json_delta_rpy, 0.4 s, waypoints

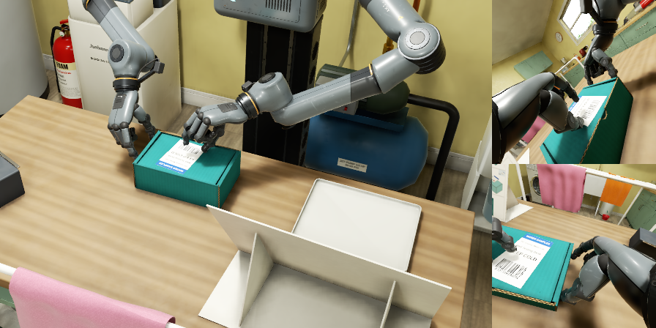R 527 -151 70, 1 42 -91, 99 -10 -4, 47, tips 15 3 123, 27 88 125, 6 44 75, -13 40 67. L 508 -13 104, 38 -35 -86, -60 61 -51, 20, tips 15 -20 124, 26 -69 125, 6 -44 75, -13 -40 67. Base. Camera 1551 480 1001, -73 -26 -64, -36 93 3

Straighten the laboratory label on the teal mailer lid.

{"right": {"position": {"x": 0.1, "y": 2.5, "z": -1.3}, "rotation": {"roll": 0.7, "pitch": 0.1, "yaw": -0.3}, "grip": 0.50, "thumb": {"thumb_x": 11.9, "thumb_y": 0.7, "thumb_z": -0.2}, "index": {"index_x": 0.0, "index_y": 1.8, "index_z": -0.8}, "middle": {"middle_x": 0.0, "middle_y": 0.0, "middle_z": 0.1}, "ring": {"ring_x": -0.1, "ring_y": -0.7, "ring_z": -0.7}}, "left": {"position": {"x": -1.4, "y": -5.7, "z": -1.7}, "rotation": {"roll": -1.5, "pitch": 0.5, "yaw": 0.0}, "grip": 0.03, "thumb": {"thumb_x": 15.0, "thumb_y": -15.0, "thumb_z": -3.0}, "index": {"index_x": -0.2, "index_y": -0.2, "index_z": 0.0}, "middle": {"middle_x": 0.0, "middle_y": -0.2, "middle_z": -0.3}, "ring": {"ring_x": -0.2, "ring_y": 0.0, "ring_z": -0.6}}}
